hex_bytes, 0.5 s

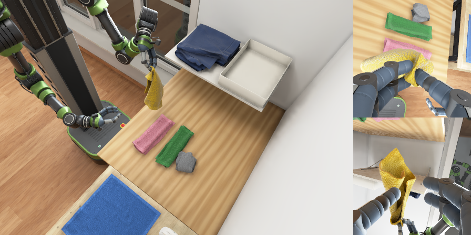R -280 1076 674, 83 12 55, -56 23 80, 29, tips 0 -23 145, 12 22 147, -12 23 146. L -87 833 796, 22 83 -51, -50 -35 -79, 0, tips 0 9 146, 12 -7 147, -12 -7 147. Base. Camera 1241, 4 85 52, 100 -5 0

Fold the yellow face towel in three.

800800800800800800C4F800800800800800800800800800800800800800800800FFF800800800800800800800800800800800800
